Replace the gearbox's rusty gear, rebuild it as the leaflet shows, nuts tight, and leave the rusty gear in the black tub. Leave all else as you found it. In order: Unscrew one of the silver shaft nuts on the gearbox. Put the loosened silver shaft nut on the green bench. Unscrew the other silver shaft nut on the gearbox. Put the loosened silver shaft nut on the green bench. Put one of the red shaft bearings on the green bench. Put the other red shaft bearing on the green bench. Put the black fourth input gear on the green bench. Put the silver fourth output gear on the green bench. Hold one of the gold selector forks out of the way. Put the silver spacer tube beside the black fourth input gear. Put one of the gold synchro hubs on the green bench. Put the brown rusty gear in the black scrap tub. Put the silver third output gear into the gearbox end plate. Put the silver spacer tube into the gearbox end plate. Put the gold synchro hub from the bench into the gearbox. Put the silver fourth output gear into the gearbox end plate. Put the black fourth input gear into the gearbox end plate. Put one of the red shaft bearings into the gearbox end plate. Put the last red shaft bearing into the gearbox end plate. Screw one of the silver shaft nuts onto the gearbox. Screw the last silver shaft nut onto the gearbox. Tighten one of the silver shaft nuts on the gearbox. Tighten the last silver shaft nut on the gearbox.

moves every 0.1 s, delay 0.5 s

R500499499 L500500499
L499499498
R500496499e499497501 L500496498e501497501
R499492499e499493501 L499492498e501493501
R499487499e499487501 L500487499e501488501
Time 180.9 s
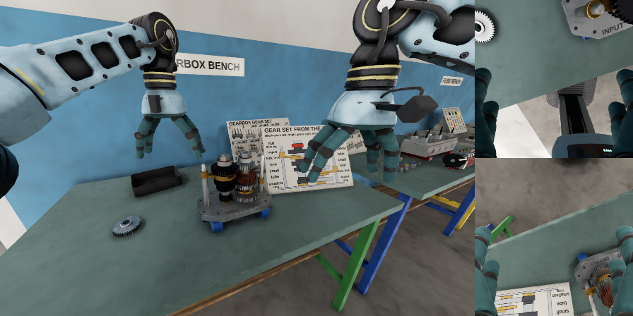C522 R547532315500600500400500499112t519434631i519566631m481566631r481434631e593513265 L460531339500600500600500501112t519566631i519434631m481434631r481566631e433512277 E500522

R499483498e500483501 L499483499e501484501
R499478498e500478501 L500478499e501479501
R500473499e500474501 L499474499e501475501
R500469499e498471501 L500469498e503472502
R500465499e497469501 L499465498e507471502
R499464499e496469501 L500464498e509470501
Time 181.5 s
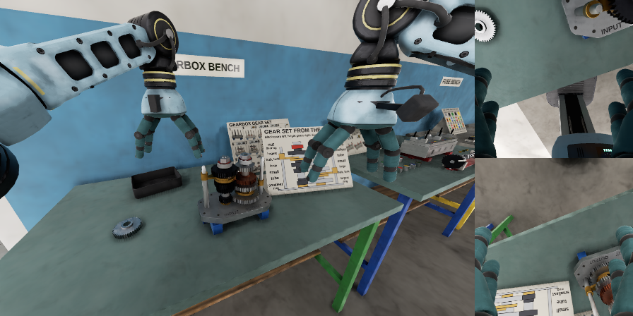C522 R547531315500600500400500499112t519434631i519566631m481566631r481434631e593514265 L460531339500600500600500501112t519566631i519434631m481434631r481566631e433513277 E500522

R499466499e497469501 L499466499e506471501
R499467499e498470501 L500468499e505470501
R500469499e499470501 L499469499e503471501
R500469499e499470501 L500469499e503471501
R500469498e500470501 L500469498e502471501
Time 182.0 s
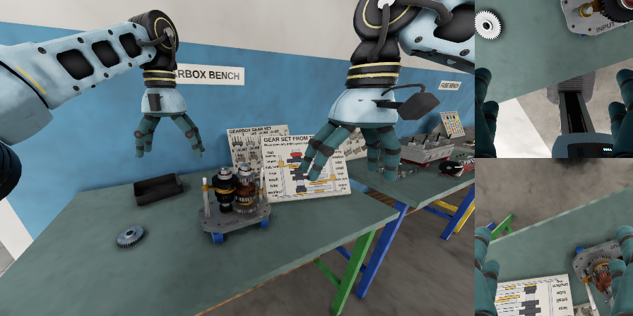C522 R547531315500600500400500499112t519434631i519566631m481566631r481434631e592514265 L460530339500600499600500501112t519566631i519434631m481434631r481566631e434513277 E500522

R500470498e500471501 L500471498e499472502
R500470498e500471501 L499470498e501472501
R499471499e500471501 L499471499e500472502
R499470499e499470501 L499470499e502471501
R499470499e499470501 L500470499e500472502
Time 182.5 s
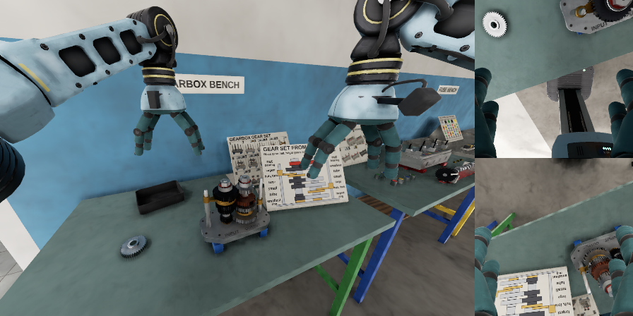C522 R547530315500600500400500499112t519434631i519566631m481566631r481434631e592512265 L460529339500600500600500501112t519566631i519434631m481434631r481566631e436512277 E500522

R500469499e499470501 L500469498e501471501
R500469498e499470501 L500470498e500471502
R500470498e500470501 L499471498e500472502
R499469498e499470501 L499470498e502471501
R499470499e499471501 L499470499e502471501
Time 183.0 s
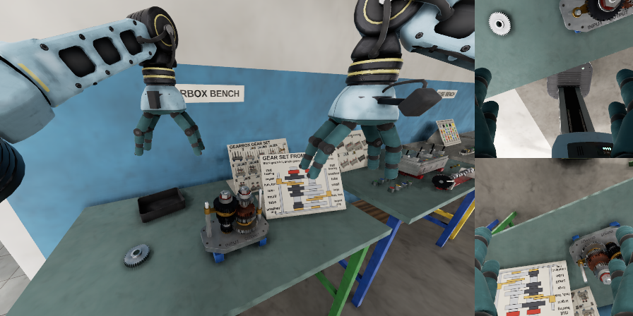C522 R547530315500600500400500499112t519434631i519566631m481566631r481434631e592513265 L460529339500600500600500501112t519566631i519434631m481434631r481566631e435512277 E500522

R499470499e499470501 L499470499e500472502
R500470499e499470501 L500470498e501471502
R500470499e500471501 L500471498e500472502
R500470499e499471501 L499470498e502471501
R499471498e500471501 L499471498e501472502
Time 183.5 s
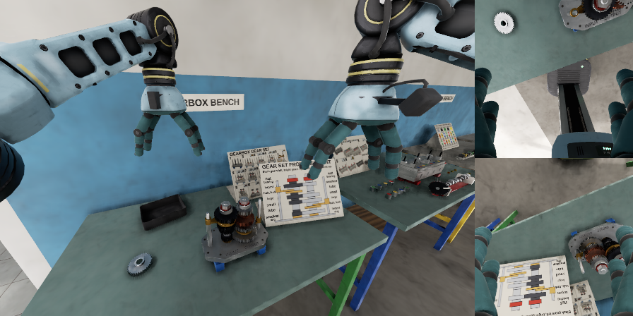C522 R547530315500600500400500499112t519434631i519566631m481566631r481434631e592514265 L460529339500600499600500501112t519566631i519434631m481434631r481566631e435513277 E500522

R499470498e499471501 L499470498e502472501
R499470498e499471501 L499470498e502472501
R499470499e499471501 L499470498e502472501
R500471499e499471501 L500471498e501472502
R500470499e499471501 L500470498e502472502
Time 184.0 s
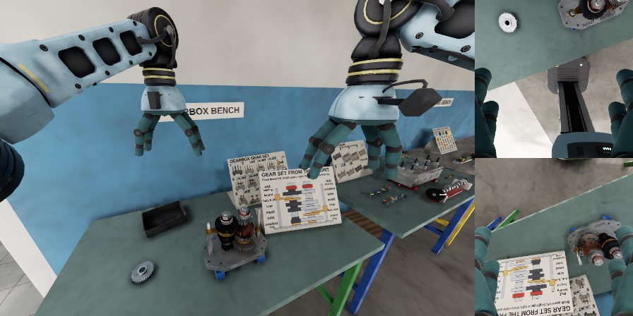C522 R547530315500600500400500499112t519434631i519566631m481566631r481434631e592513265 L460529339500600499600500501112t519566631i519434631m481434631r481566631e435512277 E500522

R500470498e499471501 L500470499e502472502
R499470498e500471501 L499470499e501472502
R499470498e500471501 L499471498e500472502
R499470499e499471502 L499471498e501472502
R499470499e499471501 L499471498e500472502
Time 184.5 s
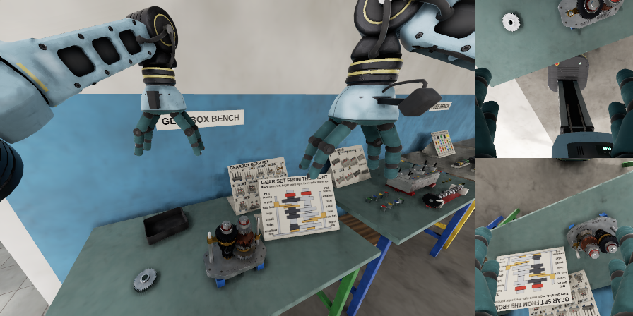C522 R547530315500600500400500499112t519434631i519566631m481566631r481434631e592514265 L460529339500600500600500501112t519566631i519434631m481434631r481566631e435513277 E500522

R499472499e500471501 L499472498e498473502
R500474498e502472501 L500474498e495473502
R500478498e503475501 L500478498e495474501
R500483498e502480501 L500483498e497480501
R499488498e500486501 L499488498e499486501
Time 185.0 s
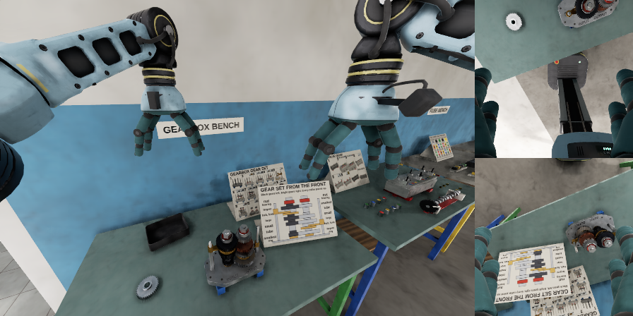C522 R547530315500600500400500499112t519434631i519566631m481566631r481434631e592514265 L460529339500600499600500501112t519566631i519434631m481434631r481566631e435513277 E500522

L499493498
R499495499
hold
R500498499
hold
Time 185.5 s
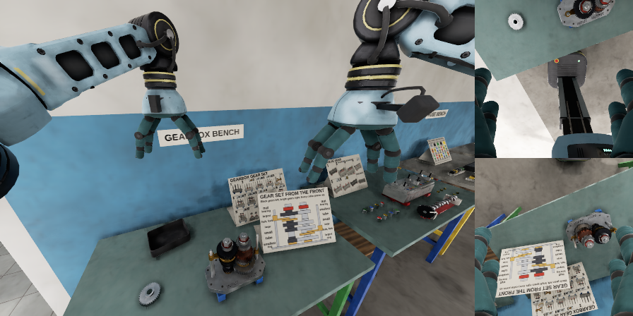C522 R547532315500600500400500499112t519434631i519566631m481566631r481434631e593514265 L460531339500600500600500501112t519566631i519434631m481434631r481566631e433513277 E500522

hold
B501498502
B505490510
B512479521
B519468533
B524458543
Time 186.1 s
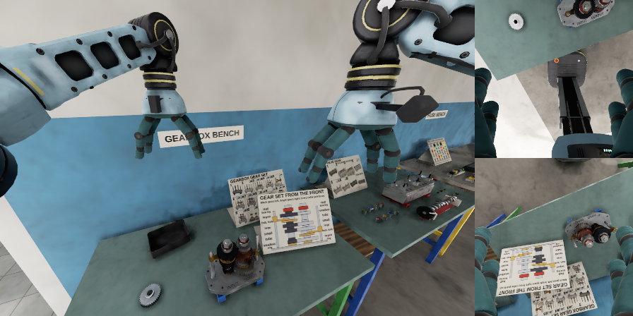C522 R547532315500600500400500499112t519434631i519566631m481566631r481434631e593513265 L460531339500600500600500501112t519566631i519434631m481434631r481566631e433512277 E500522

B529450551
B533445556
B534444558
B534444558
B532447555
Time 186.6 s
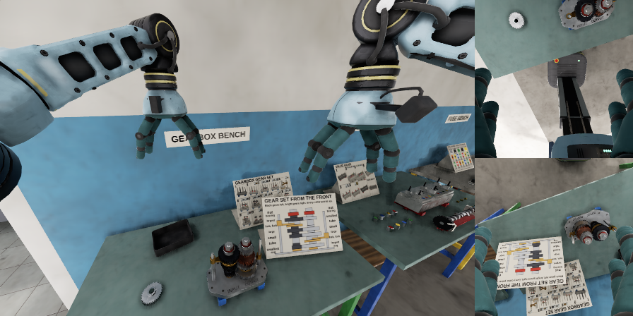C521 R548531315500600500400500499112t519434631i519566631m481566631r481434631e595513267 L460531340501600500600499501112t519566631i519434631m481434631r481566631e436513279 E500522

B528453550
B523461541
B517470531
B510481519
hold
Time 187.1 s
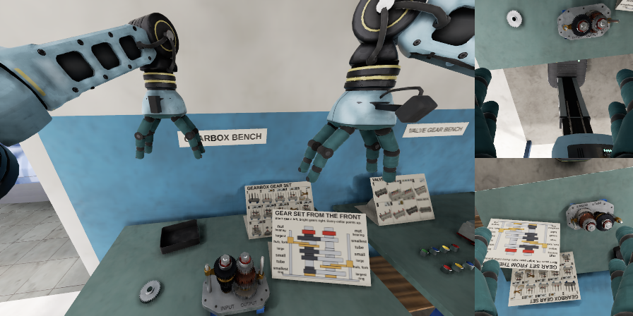C522 R547532315500600500400500499112t519434631i519566631m481566631r481434631e590513262 L460531339500600500600500501112t519566631i519434631m481434631r481566631e431512277 E500522

hold
hold
hold
hold
hold
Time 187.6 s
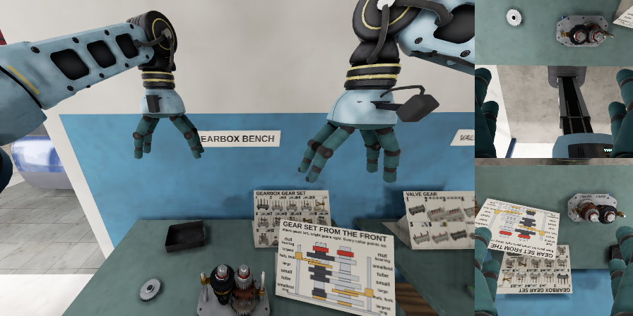C522 R547532314500600499400500499112t519434631i519566631m481566631r481434631e591513263 L459531339500600499600500501112t519566631i519434631m481434631r481566631e430512275 E500522

hold
hold
hold
hold
hold
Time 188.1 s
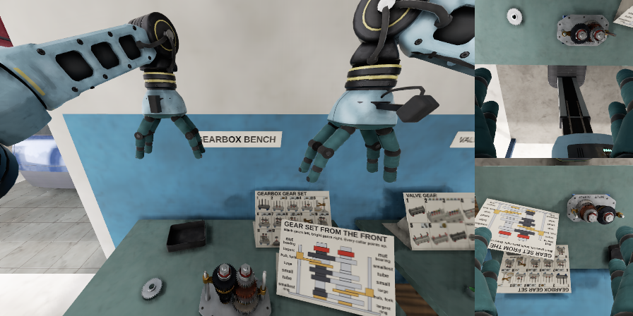C522 R547531315500600500400500499112t519434631i519566631m481566631r481434631e593513266 L460531339500600500600500501112t519566631i519434631m481434631r481566631e434512277 E500522

hold
hold
hold
E500504
E500524
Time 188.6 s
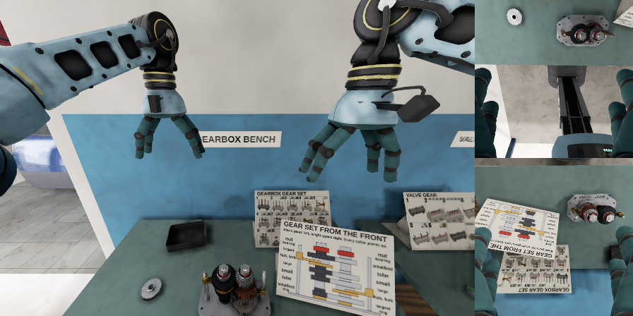C522 R547531315500600500400500499112t519434631i519566631m481566631r481434631e593513265 L460531339500600500600500501112t519566631i519434631m481434631r481566631e433512277 E500522

E500555
E501585
E501601
E501596
E501569
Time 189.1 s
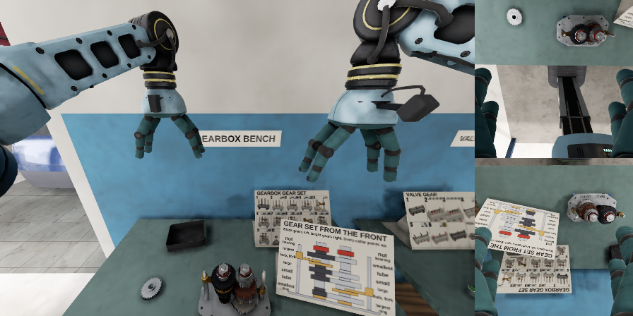C522 R547532315500600500400500499112t519434631i519566631m481566631r481434631e593513265 L460531339500600499600500501112t519566631i519434631m481434631r481566631e433512277 E500522

hold
hold
hold
hold
hold
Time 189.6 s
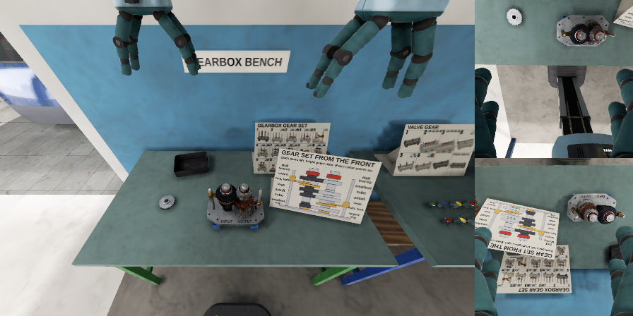C544 R547523317500600500400500499112t519434631i519566631m481566631r481434631e593505267 L460523342500600499600500501112t519566631i519434631m481434631r481566631e433504280 E500544

hold
R500515500t500502500i500498500m500498500r500502500 L504515499t500498500i500502500m500502500r500497500
R500531502t500512500i500488500m500488500r500512500 L508531498t500488500i500512500m500512500r500488500
R501550504 L514550499t500488500i500512500m500512500r500488500
R502563505t500511500i500489500m500489500r500511500 L517562499t500489500i500511500m500511500r500489500
R503570506t500511499i500490499m500490499r500510499 L520570499t500489500i500511500m500511500r500489500e480509504
R503574506t500511500i500489500m500489500r500511500 L521573498t500489500i500511500m500511500r500489500e485511506
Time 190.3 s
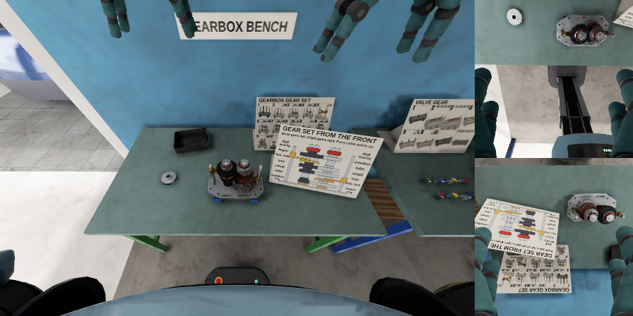C552 R548521319500600500400500499112t519434631i519566631m481566631r481434631e593502269 L460520344500600500600500501112t519566631i519434631m481434631r481566631e433501281 E500552

R503574506t500511500i500489500m500489500r500511500 L522575498t500489500i500511500m500511500r500489500e491513509
R502574506t500512500i500488500m500488500r500512500 L521575498t500489500i500511500m500511500r500489500e495515513
R502574506t500512500i500489500m500489500r500511500 L521574498t500489500i500511500m500511500r500489500e499517515
R502575506t500512500i500489500m500489500r500511500 L521574499t500489500i500511500m500511500r500489500e503518517
R502575506t500512500i500488500m500488500r500512500 L521575499t500488500i500511500m500511500r500489500e507520518
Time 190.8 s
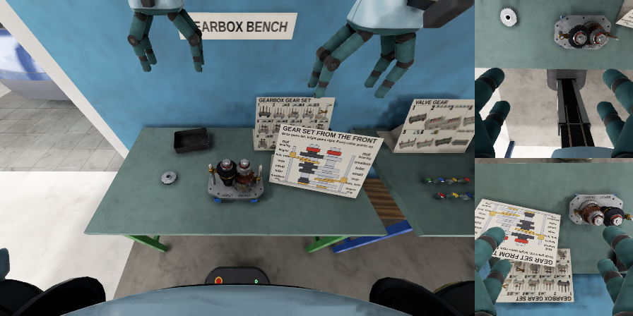C552 R548538321500600500400500499088t519448631i519552631m481552631r481448631e600508270 L465538344499600499600501501089t519552631i519447631m481447631r481552631e426503282 E500552

R502575506t500512500i500488500m500488500r500512500 L521575499t500488500i500512500m500512500r500488500
R502575506t500505500i500488500m500488500r500512500 L521575499t500494500i500512500m500512500r500488500
R502573506t500505500i500494500m500494500r500506500e500520514 L521574499t500494500i500506500m500506500r500494500
R502564505i500494500m500494500r500506500 L521574499i500506499m500506499r500494499e515536524
R501552503t500508498i500491497m500491497r500509497 L521573499t500495498i500506498m500506498r500494498e516539523
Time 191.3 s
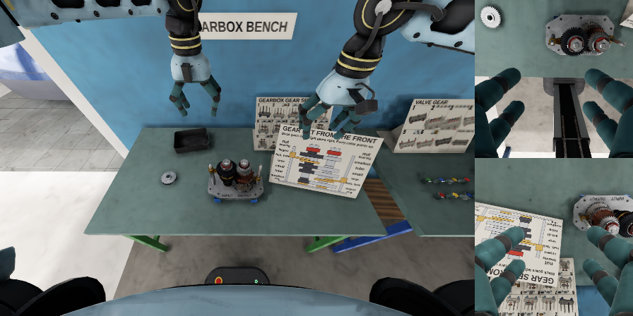C552 R549567324500600500400500499054t519467631i519537631m481537631r481463631e605518273 L474566344499600499600501501056t519534631i519463632m481463632r481537631e424508286 E500552

R501534502t500501499i500498499m500498499r500502499 L518565499t500489496i500515495m500516495r500485495
R500518500t500499500 L515554499t500499500i500502500m500502500r500499500
Rt500497501i500502501m500502501r500498501 L510535499t500502501r500502501
Rt500499501
L501507499
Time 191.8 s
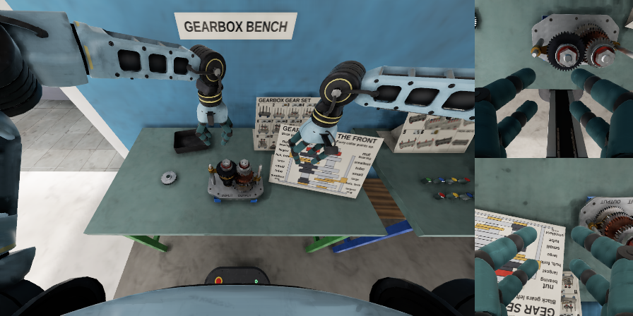C552 R550593327500600499400500499031t519477631i519524631m481524631r481476631e606526277 L481592344499600499600501501032t519523632i519475632m481475632r481524632e429518294 E500552

hold
hold
hold
hold
hold
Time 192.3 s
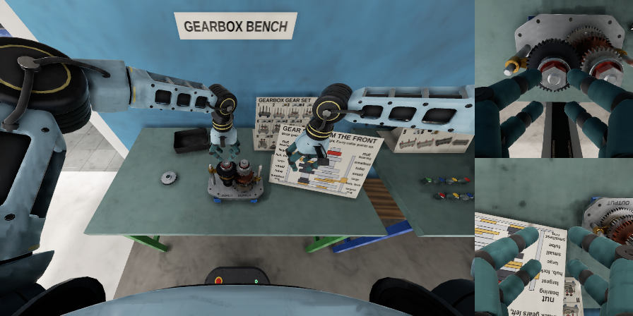C552 R550605327500600500400500499026t519479631i519521631m481521631r481479631e606528279 L487614344500600499600500501023t519520631i519481631m481481631r481520631e433528299 E500552

R499499498 L499499498
R498498498 L498498498
hold
hold
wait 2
L500504497
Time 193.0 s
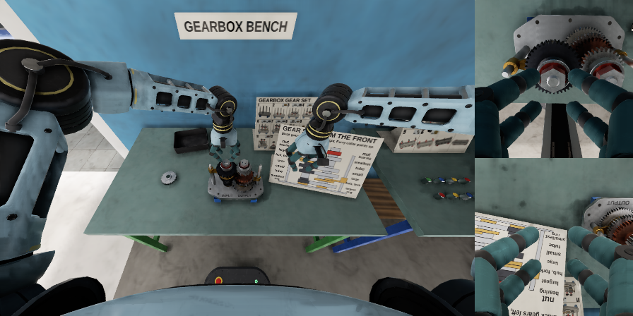C552 R550605327500600500400500499026t519479631i519521631m481521631r481479631e606529279 L488615344500600500600500501025t519521631i519480631m481480631r481521631e433528299 E500552

L500507496500503500500
L500508496500519500500
L500505497501538500500
L499502498501554500500
L499500498500562500500e495509502
L499499499500565500500
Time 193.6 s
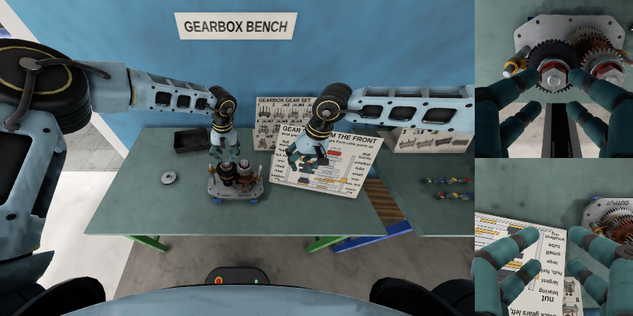C552 R550604327500600500400500499026t519479631i519521631m481521631r481479631e606528279 L487615344500600500600500501025t519521631i519480631m481480631r481521631e433528299 E500552

L499499499500566500500
L499499499500566500500
L499500499500566500500
L499500499500566500500
L499500499500566500500e497509502
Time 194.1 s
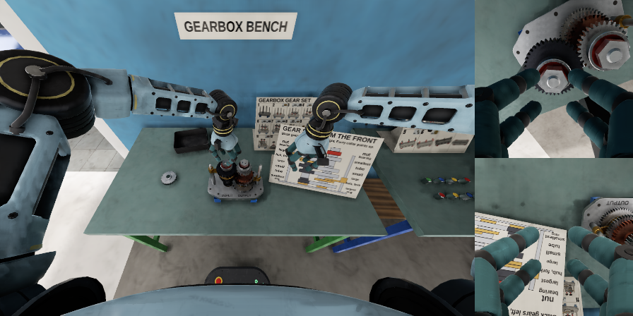C552 R550604327500600500400500499026t519479631i519521631m481521631r481479631e606528279 L488617343500600500586500448025t519521631i519480631m481480631r481521631e432531300 E500552

L499499499500566500500
L499499498500563500500
L500499499500547500500
L500499499
hold
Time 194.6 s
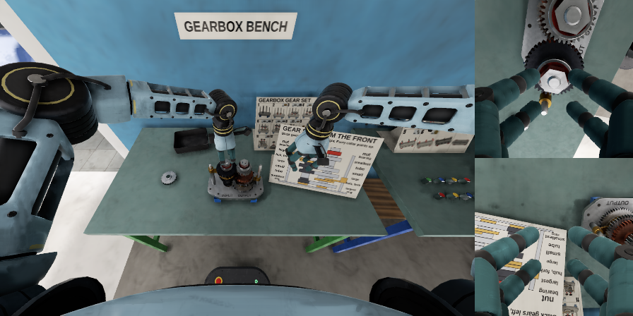C552 R550604327500600500400500499026t519479631i519521631m481521631r481479631e606528279 L488617344500600500515500401025t519521631i519480631m481480631r481521631e429535301 E500552

L499500499500504500500
hold
hold
hold
hold
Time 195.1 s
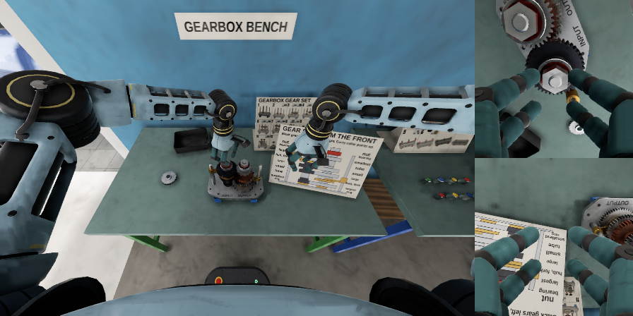C552 R550605327500600500400500499026t519479631i519521631m481521631r481479631e606528279 L488617344500600500453500412025t519521631i519480631m481480631r481521631e428537301 E500552

L499502498
L498504498
L498506497
L498507498
L499507498
L499508499
L500508499
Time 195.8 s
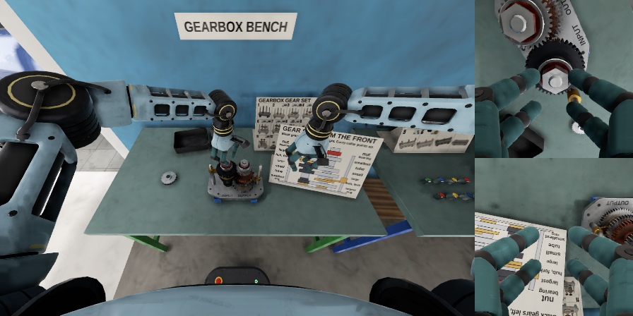C552 R550605327500600500400500499026t519479631i519521631m481521631r481479631e606528279 L488617344500600500450500414025t519521631i519480631m481480631r481521631e428538301 E500552

L499508499
L499507498
L499507498
L499506498
L499505499
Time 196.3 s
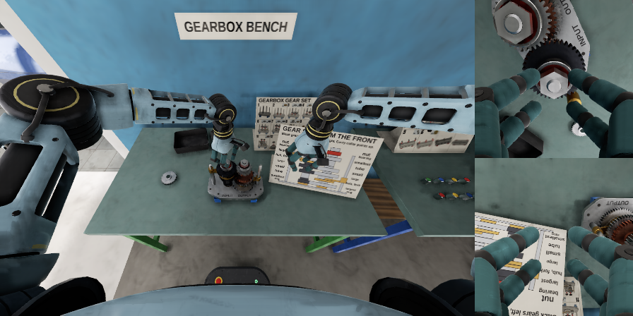C552 R550605327500600500400500499026t519479631i519521631m481521631r481479631e606528279 L487620343500600500450500413025t519521631i519480631m481480631r481521631e428539301 E500552

L499504499
L500504499
L500504499
hold
L499503499
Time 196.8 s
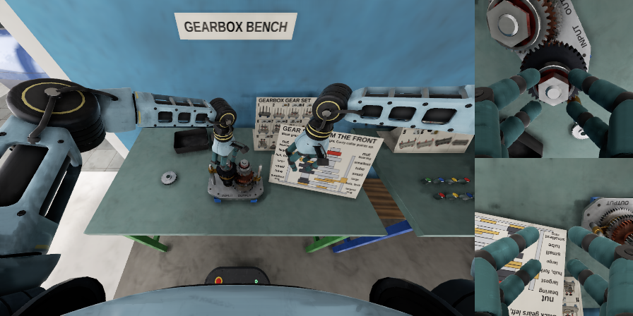C552 R550605327500600500400500499026t519479631i519521631m481521631r481479631e606528279 L487623343500600500450500413025t519521631i519480631m481480631r481521631e428541302 E500552

L499503498
L499503498
L499503498
L499503499
L499503499
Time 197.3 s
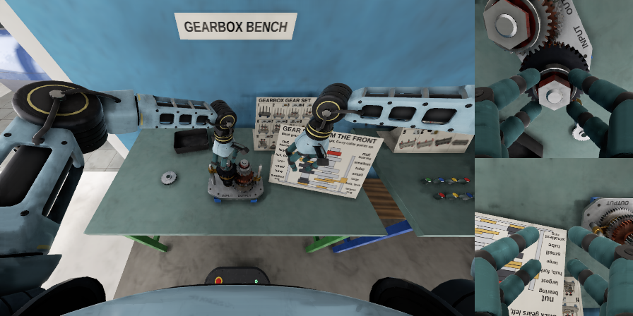C552 R550605327500600500400500499026t519479631i519521631m481521631r481479631e606528279 L487625343500600500450500413025t519521631i519480631m481480631r481521631e429542302 E500552

L499503499
L499503499m500499500
L499503499i500499500
L499499499
L499499499
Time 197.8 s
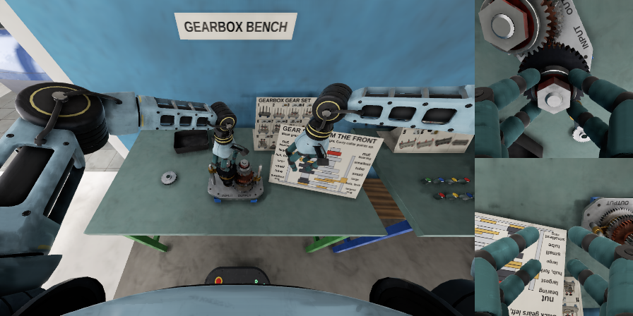C552 R550605327500600500400500499026t519479631i519521631m481521631r481479631e606528279 L487626343500600500450500413025t519521631i519480631m481480631r481521631e429542302 E500552

hold
Lt500501501
Lm500500501
hold
L499498499r500499501
L499495499
L499494499t500498499i500505500r500501500
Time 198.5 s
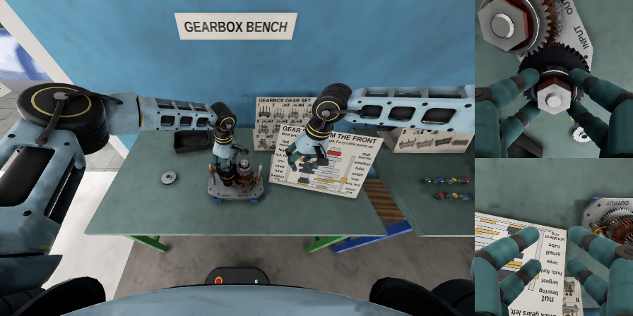C552 R550605327500600500400500499026t519479631i519521631m481521631r481479631e606528279 L487626343500600500450500413027t519521631i519479631m481479631r481521631e429543302 E500552

Lm500501499
Lr500501499
Li500505500
Li500504500
Li500504500
Li500505500
hold
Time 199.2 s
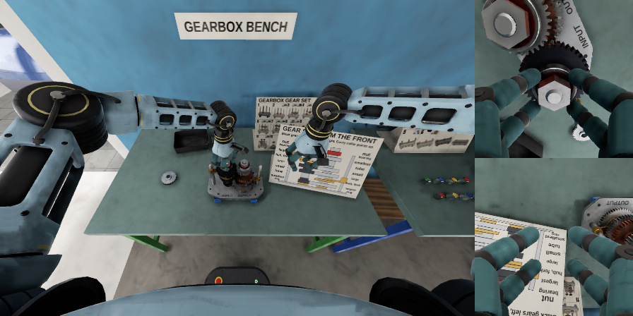C552 R550605327500600500400500499026t519479631i519521631m481521631r481479631e606528279 L487625343500600500450500413023t519521631i519481631m481479632r481522631e429542302 E500552

Li500505500
Lt500498500i500503499m500503500r500497500
Lt500493498i500510495m500511497r500489497
L499499498t500488496i500517491m500519493r500481494
Lt500488495i500518490m500519492r500481492
Lt500490496i500518491m500515493r500484493
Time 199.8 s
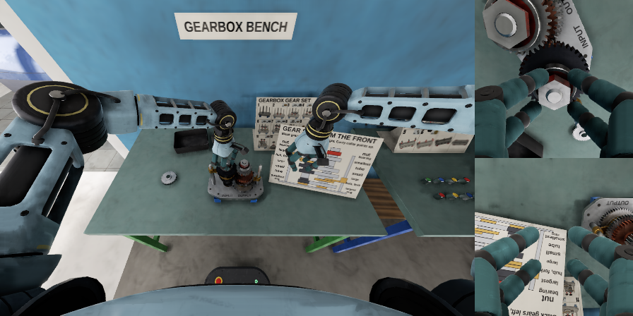C552 R550605327500600500400500499026t519479631i519521631m481521631r481479631e606528279 L487625343500600500450500413017t519520631i519488631m481480631r481522631e429542302 E500552

Lt500493498m500512495r500486494
L498499498500497500500t500489496i500523487m500518491r500480490
L498500498500489500500t500488494i500525484m500520489r500478488
L498501498500479500500i500525484r500478488
L498501498500466500500t499488494i500526483m500521488r500476487
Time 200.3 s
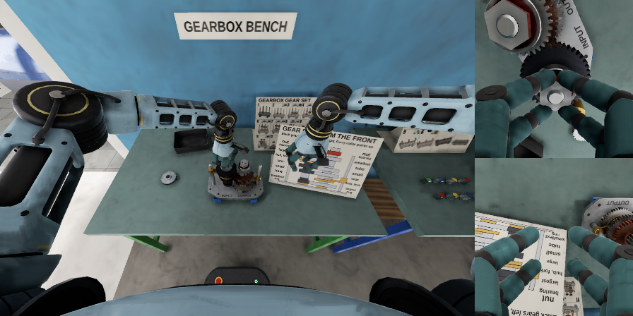C552 R550605327500600500400500499026t519479631i519521631m481521631r481479631e606528279 L487625343500600500450500413000t519510628i519494629m481491627r481512628e428542302 E500552

L498501498500457500500i500525484r500477488
L498501498500450500500t499487494i500523485m500522488r500479489
L499501497500445500500e505495500
L499501497500438500500
L499501497500433500500
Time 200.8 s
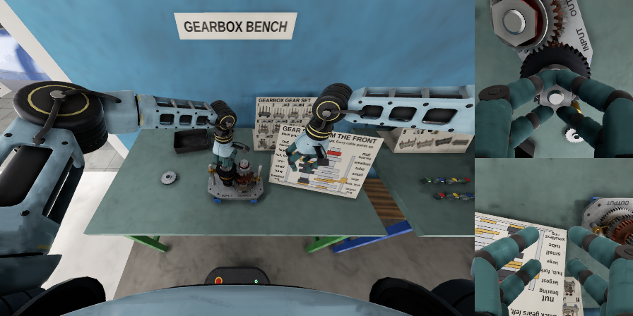C552 R550605327500600500400500499026t519479631i519521631m481521631r481479631e606528279 L487625343500600500461500408000t520508627i519497628m481492627r481510628e429542302 E500552

L499501497500430500500
L499501497500428500500e506493499
L500500497500428500500
L500500497500428500500
L500500497500428500500
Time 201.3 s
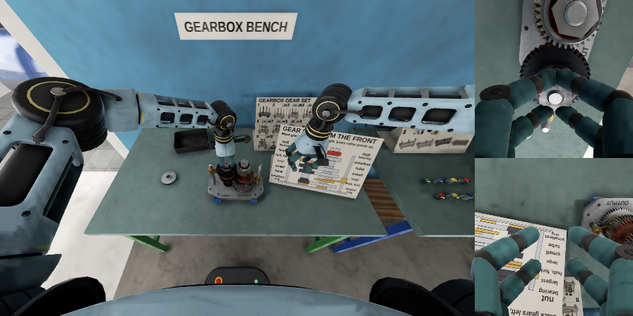C552 R550605327500600500400500499026t519479631i519521631m481521631r481479631e606528279 L487625344500600500528500404000t520508627i519497629m481492628r481509628e430540302 E500552

L500500497500427500500
L501500498500427500500e503497499
L501500498500427500500
L501500498500428500500
L501500499501428500500e502500500
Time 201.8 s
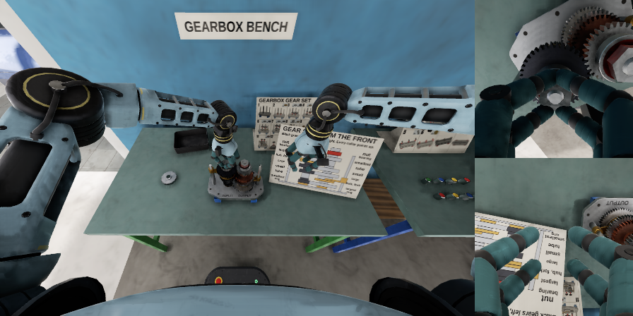C552 R550604327500600500400500499026t519479631i519521631m481521631r481479631e606528279 L487625344500600500594500465000t520508627i519497629m481493628r481509628e432537301 E500552

L501500499501428500500
L501500499501428500500
L501499500500427500500e499503500
L501499500500427500500
L500499500500427500500e499505501
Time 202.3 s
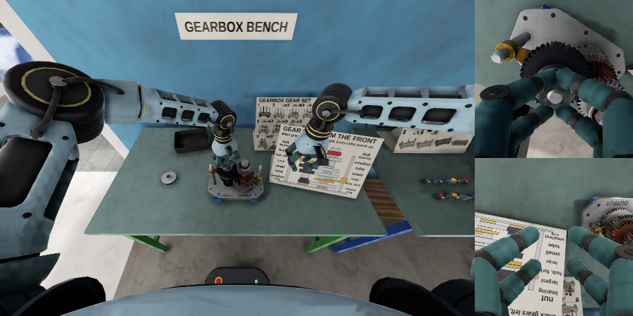C552 R550604327500600500400500499026t519479631i519521631m481521631r481479631e607528279 L487625343500600499583500556000t520508627i519497629m481493628r481509628e434535301 E500552

L500499500500428500500
L500499500500428500500i500524484m500522486
L500499500500428500500e499502500
L499499500501427500500
L499499500501427500500
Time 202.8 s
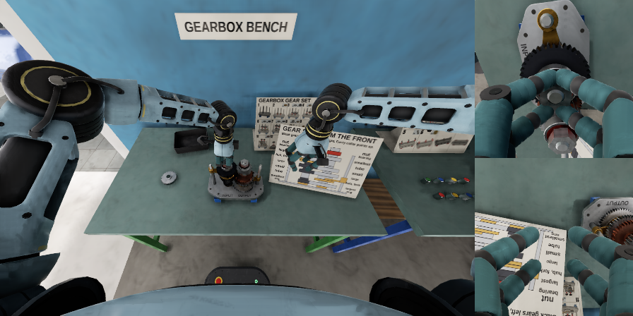C552 R550604328500600500400500499026t519479631i519521631m481521631r481479631e606528280 L487625343500600500503500600000t520508627i519497629m481493628r481509628e434535301 E500552

L499499500501428500500
L498499500500437500500t499493497i500514492m500513493r500487494
L498499500500455499500t500499500i500501500m500501500r500499500
L498499500500484499500t500502500i500498500m500498500r500502500
L498499499500520500500t500504500i500496500m500496500r500504500
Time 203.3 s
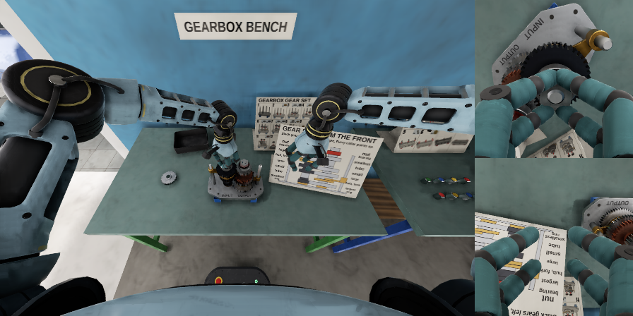C552 R550604328500600500400500499026t519479631i519521631m481521631r481479631e606528279 L487625343500600500427500568000t520508628i519497629m481493628r481510628e433534301 E500552

L498499499500548500500t499508501i500489500m500493501r500507500
L498499499500565500500t499511502i500485500m500490501r500510501
L499500499500573500500t499510503i500484501m500488503r500511502
L499500499500575500500t499507502i500488501m500488503r500505502
L499499498500576500500t500502501i500496501m500494502r500501501
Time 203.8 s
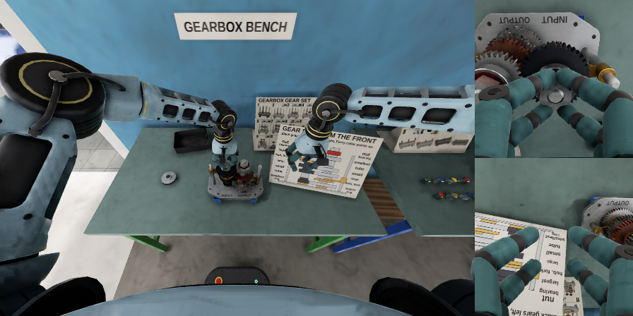C552 R550605327500600500400500499026t519479631i519521631m481521631r481479631e606528279 L487625343500600500400500502000t520509628i519495630m481491628r481511629e435532301 E500552

L499499498500576500500i500501501m500499501
L499499499501577500500t500499500m500502500
L499500499501577500500
L499500499500577500500
L499500499500576500500e498508501
